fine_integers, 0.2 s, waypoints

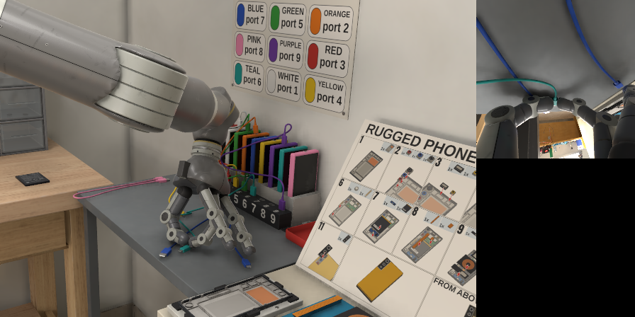R 479 -214 10, -49 -17 -85, -2 -98 21, 4, tips 0 -16 158, 30 121 160, 0 12 161, -30 121 161. Base. Camera -263 -810 473, 80 53 -29, 56 -83 4
47906,-21414,1019,28470,-1032,-7422,439,0,-1552,15804,3034,12056,16032,0,1217,16094,-3034,12059,16073,0,0,0

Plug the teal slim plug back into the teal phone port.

47884,-21520,2108,28424,-1082,-7437,0,0,-420,15136,3034,11256,16632,0,-674,14900,-3034,11159,16773,-1,0,-4
